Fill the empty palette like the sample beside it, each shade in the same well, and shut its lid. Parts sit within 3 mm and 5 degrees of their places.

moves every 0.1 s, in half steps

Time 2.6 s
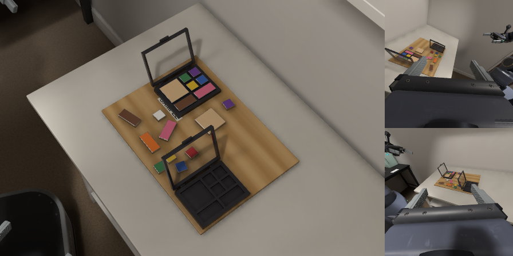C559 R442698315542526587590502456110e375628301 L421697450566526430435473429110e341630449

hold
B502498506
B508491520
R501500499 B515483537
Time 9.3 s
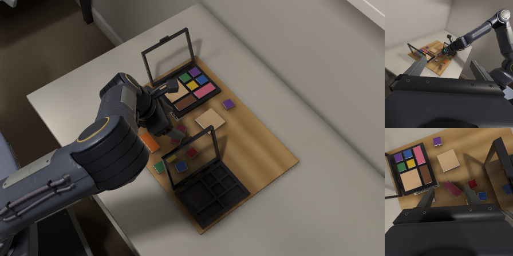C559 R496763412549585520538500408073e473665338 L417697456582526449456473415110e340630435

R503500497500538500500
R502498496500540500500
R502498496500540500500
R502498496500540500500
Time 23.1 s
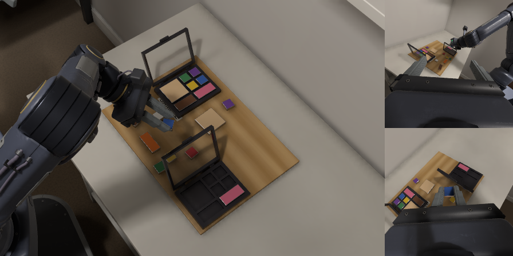C559 R493736395573567485479500402025e456648343 L417697456582526449456473415110e340630435

R521482461500462500500
R529492452500462500500
R539504439500462500500
R548514431500462500500
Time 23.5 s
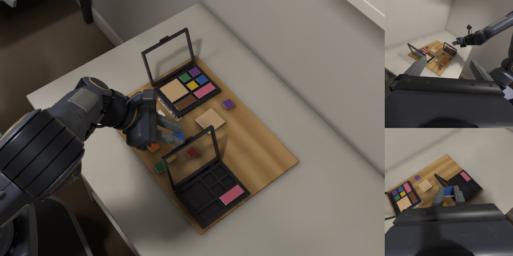C559 R501735384574567508511500401025e453642325 L417697456582526449455473415110e340630435

R557530429500462500500
R558544433501462501500
R560562441500462500500
R557572455501464499500
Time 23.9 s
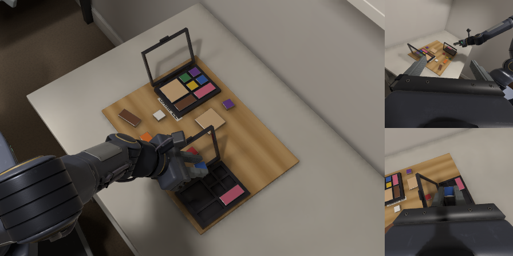C559 R513745371569567527537499407025e455643310 L417697456582526449456473415110e340630435

R546576476501466499500
R536570491500468500500
R527558502500474500500
R520544506501480499500
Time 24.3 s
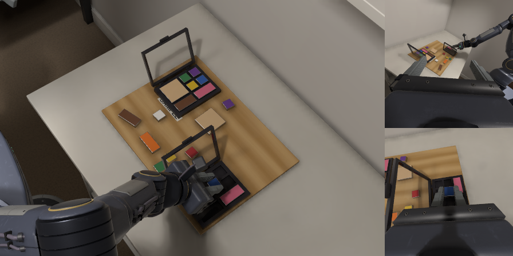C559 R521760369561567541556500417025e466656302 L417697456582526449456473415110e340630435

R511530509501484499500
R507518507500490500500
R501508504
R501502501500498500500
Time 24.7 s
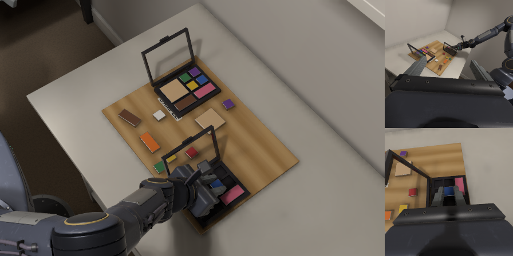C559 R522763370559567545561500421025e469662299 L417697456582526449456473415110e340630435

hold
R499498499
hold
hold
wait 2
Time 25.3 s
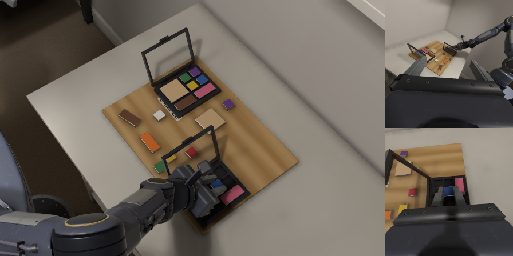C559 R522763370558567545561500421025e470663299 L417697456582526449456473415110e340630435

R508498506
R516500515
R523504522
R527508524501502499500
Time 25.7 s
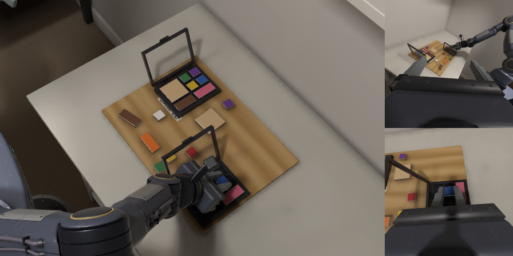C559 R526764374558567545561500421025e471664302 L417697456582526449456473415110e340630435

R523510519
R517512512
R508512506
R504512504
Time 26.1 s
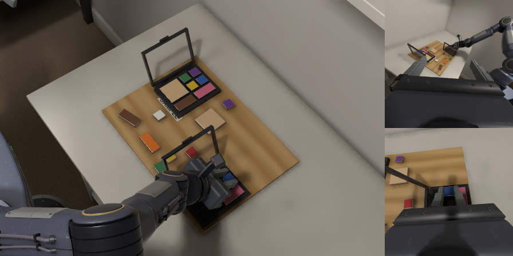C559 R530767376559567545560500420025e474667304 L417697456582526449456473415110e340630435

R499510501
R499508499
R499504499
hold
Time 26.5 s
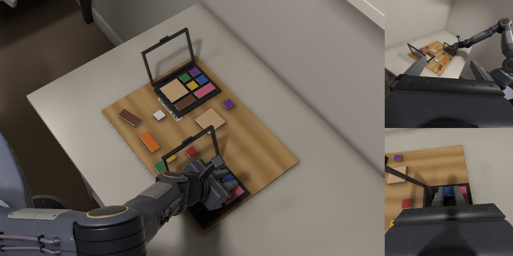C559 R530769377559567545560500420025e475669304 L417697456582526449456473415110e340630435

hold
R499498499500500500515
hold
hold
hold
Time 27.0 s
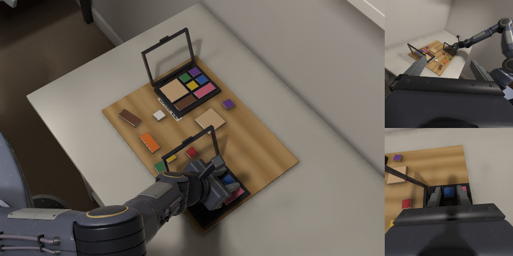C559 R530769377559567545560500420040e475669304 L417697456582526449456473415110e340630435

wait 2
R497496500
R499480501
R501462504
R505440514499502499500
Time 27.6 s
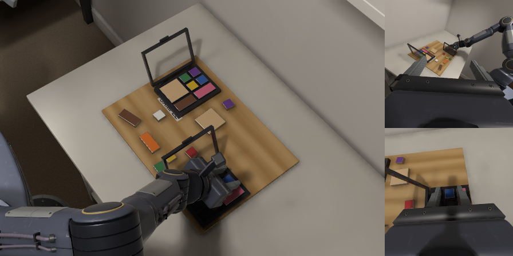C559 R530765377559567545560500420040e473666305 L417697456582526449456473415110e340630435

R507424529500502497500
R512416549501502499500
R516418564501504499500
R515428584503504497500
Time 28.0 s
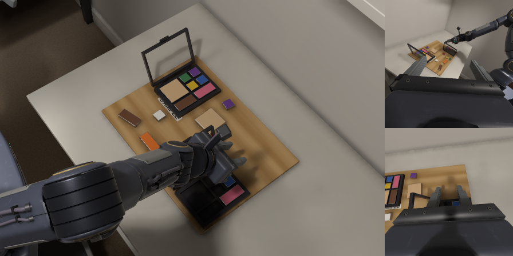C559 R533749386561566544559500419040e466653317 L417697456582526449456473415110e340630435

R510446597502504496500
R507466605502504496500
R501484608502504496500e474502619
R497506609503506497500e483518617
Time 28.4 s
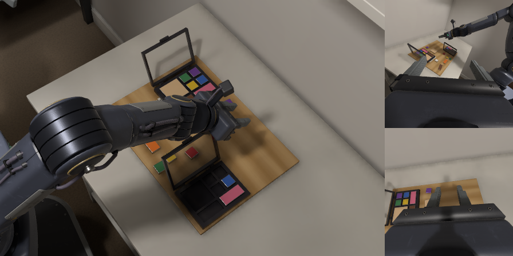C559 R535741405563564544557500418040e460650340 L417697456582526449456473415110e340630435

R492524606503506497500e492536603
R485548596502506496500e508552585
R481564580502504496500e517562569
R484570556503504497500
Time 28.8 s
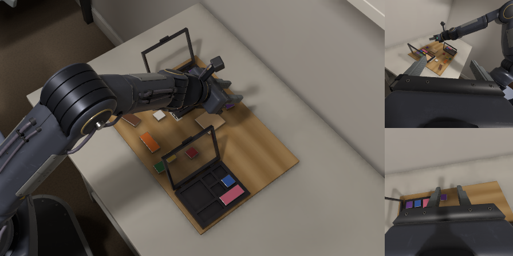C559 R532750429567562542553500415040e460659358 L417697456582526449456473415110e340630435

R487564531
R491550511501502499500
R494534503
R499516499
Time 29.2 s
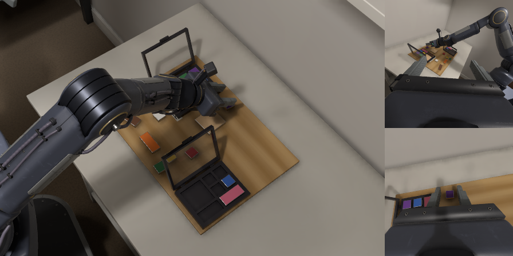C559 R530762433568561541552500414040e465668362 L417697456582526449456473415110e340630435

hold
R500498497
hold
hold
R503514500
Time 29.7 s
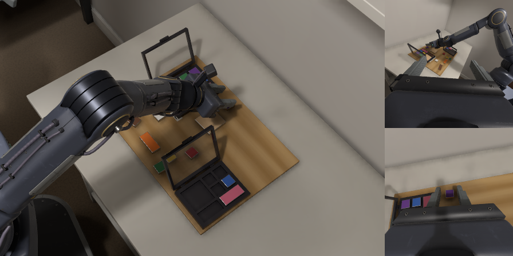C559 R531763433568561541552500414040e465669362 L417697456582526449456473415110e340630435

R508528503
R510534505501500499500
R508528503
R504524502
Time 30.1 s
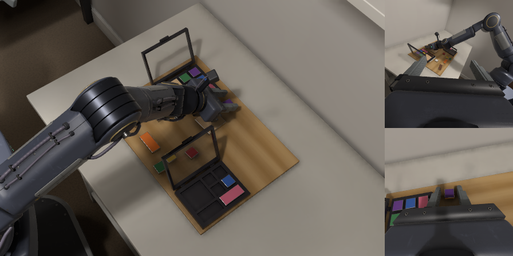C559 R533770434568560541552500414040e468675364 L417697456582526449456473415110e340630435

R503514500
R499508499
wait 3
R500498497500500500482
hold
hold
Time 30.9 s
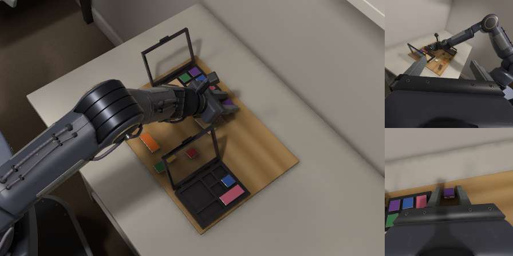C559 R533771434568560541552500414040e469677364 L417697456582526449456473415110e340630435

R499498499
hold
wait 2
R499498499500500500496
hold
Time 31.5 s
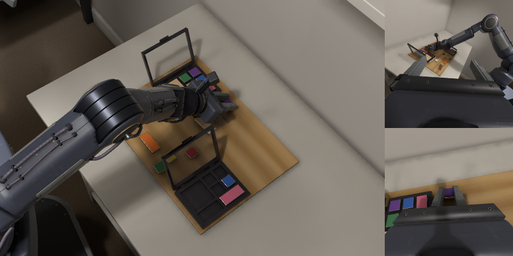C559 R533771434568560541552500414025e469677364 L417697456582526449456473415110e340630435

hold
hold
R499482499500496500500
R496462498500494500500
R490436498500488500500
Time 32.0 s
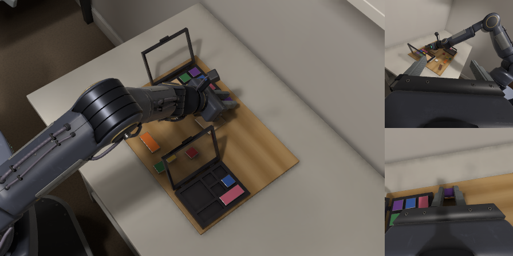C559 R532768435567560543554500416025e468674363 L417697456582526449456473415110e340630435

R483420497500484500500
R476408492500476500500
R471400486500468500500
R471408475500464500500
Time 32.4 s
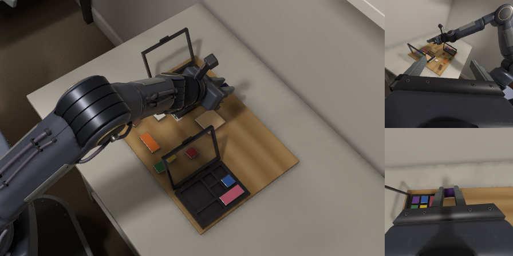C559 R529752434561560551565500424025e465660352 L417697456582526449455473415110e340630435

R476418465500462500500
R483432458500460500500
R489446453501460501500
R494460446501460501500
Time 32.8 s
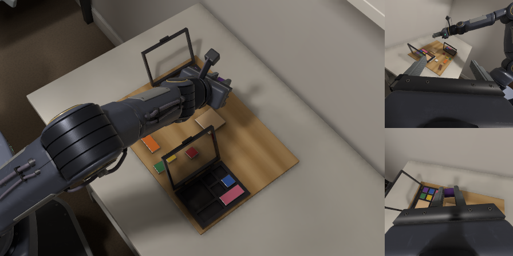C559 R524735425542560568585500447025e465653333 L417697456582526449456473415110e340630435

R497472440500462500500
R501484439500462500500
R504494436500462500500
R507506434501460501500e524538437
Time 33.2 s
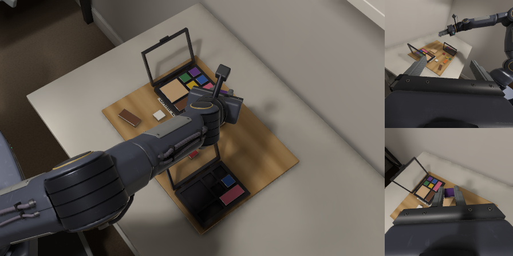C559 R524731413522561576596499473025e468655316 L417697456582526449456473415110e340630435

R508514435501460501500e526544449
R510524434500462500500e528548460
R508528438500462500500
R508536438500462500500
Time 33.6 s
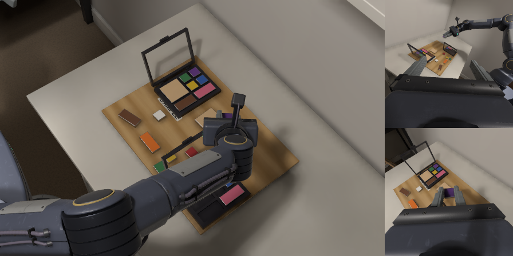C559 R526736399500560580600500500025e473664307 L417697456582526449456473415110e340630435

R508542438500462500500
R506546442500462500500
R506550445499460501500
R503554448499462501500
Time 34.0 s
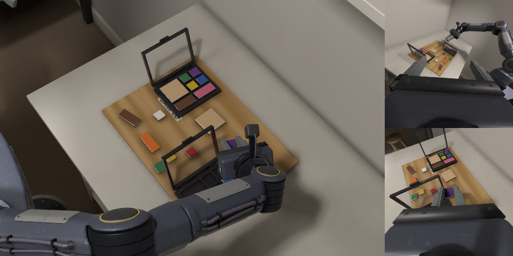C559 R528745387477561576596500528025e480677306 L417697456582526449456473415110e340630435

R503556451500462500500
R502554458500466500500
R498550469500470500500
R495542477500476500500
